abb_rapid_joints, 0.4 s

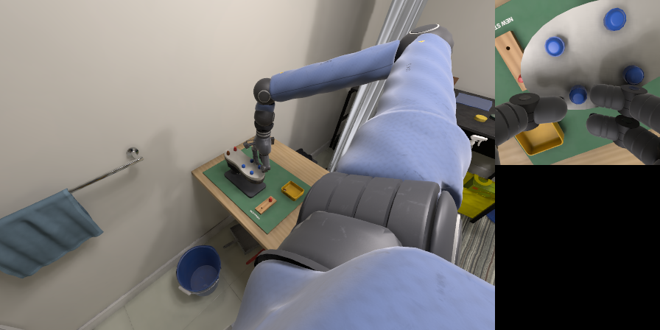R joints -27 98 6 115 -68 -2 152, 506 -642 168, 0 0 -100, 82 -57 0, 18, tips 0 -21 159, 15 20 161, -15 20 160. Torso joints 829. Base. Head -50 44. Camera 106 -73 848, 46 -54 -70, -76 -65 0
MoveAbsJ [-26.7,97.7,6.3,115.2,-68.5,-2.4,151.7], vmax, fine, tool0;
g_MoveTo 18.3;
Set_thumb [0.0,-21.1,158.5];
Set_index [15.2,20.0,160.5];
Set_middle [-15.2,19.5,159.7];
Set_torso [828.7];
Set_base [0.0,0.0,0.0];
Set_head [-49.7,43.9];

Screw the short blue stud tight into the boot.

MoveAbsJ [-27.2,100.9,4.1,115.0,-64.7,-1.3,108.5], vmax, fine, tool0;
g_MoveTo 18.6;
Set_thumb [0.0,-21.8,158.5];
Set_index [15.2,19.8,160.5];
Set_middle [-15.2,19.8,159.8];
